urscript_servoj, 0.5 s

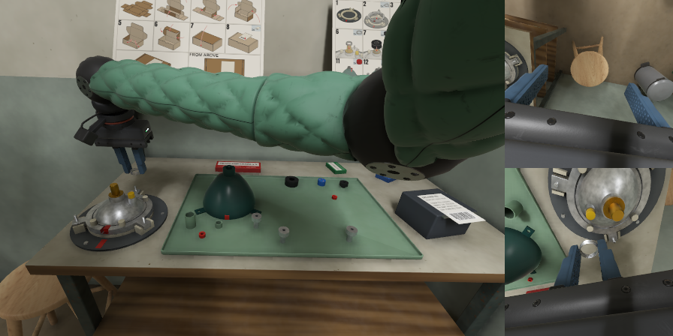R joints 50 19 -72 90 42 -88 65, 764 61 139, 18 0 -98, 1 100 0, 26. L joints 19 70 -30 124 69 -93 42, 571 438 296, 0 0 -100, 0 100 0, 110. Torso joints 930. Base. Camera 256 -224 401, 90 -1 -44, 1 -100 3
servoj([0.8650, 0.3233, -1.2508, 1.5784, 0.7349, -1.5370, 1.1332]) # right
rq_move(196) # right
servoj([0.3388, 1.2184, -0.5272, 2.1667, 1.1988, -1.6201, 0.7343]) # left
rq_move(0) # left
set_torso([0.930])
set_base([0.000, 0.000, 0.0000])

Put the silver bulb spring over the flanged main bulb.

servoj([0.8441, 0.2533, -1.2598, 1.5454, 0.7326, -1.5571, 1.1543]) # right
rq_move(254) # right
servoj([0.3413, 1.2157, -0.5283, 2.1677, 1.1973, -1.6237, 0.7364]) # left
set_base([0.000, 0.000, 0.0001])
